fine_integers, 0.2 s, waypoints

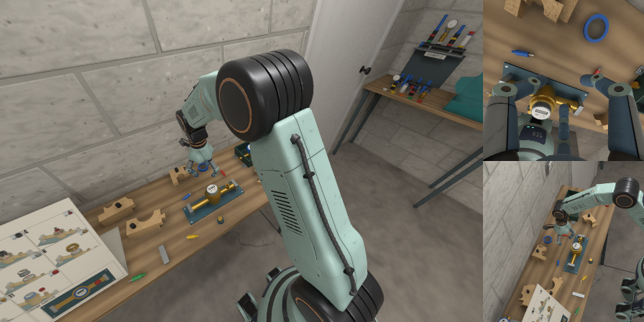R 502 15 107, 0 -2 -100, -11 -99 2, 61, tips 0 -38 146, 33 19 146, -33 20 146. Base. Camera 38 164 655, 56 -40 -73, -58 -81 0
50245,1542,10731,31176,-1703,57,6062,0,-3819,14642,3339,1877,14608,-3284,1998,14612,0,0,0

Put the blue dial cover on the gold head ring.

54077,667,9331,30702,5204,349,6053,0,-3799,14642,3330,1929,14604,-3291,2008,14605,5,0,0
